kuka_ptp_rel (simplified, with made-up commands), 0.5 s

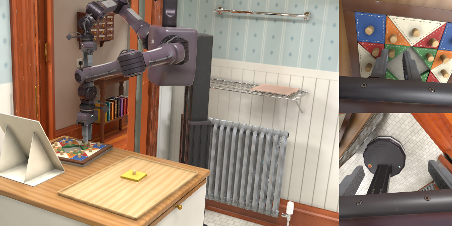R joints -40 142 60 114 -77 38 154, 423 -162 338, -4 4 -100, 10 -99 -4, 110. L joints 84 42 -104 100 -73 -8 113, 457 178 68, 0 0 -100, 57 83 0, 24. Torso joints 785. Base. Camera 631 2052 682, -27 -93 -25, -96 27 5

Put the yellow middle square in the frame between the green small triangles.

R: PTP_REL {A1 -0.06, A2 -0.08, A3 -0.07, A4 0.02, A5 0.05, A6 -0.10, A7 -0.05}
L: PTP_REL {A1 1.33, A2 17.95, A3 -2.98, A4 9.68, A5 2.17, A6 -1.77, A7 -9.37}
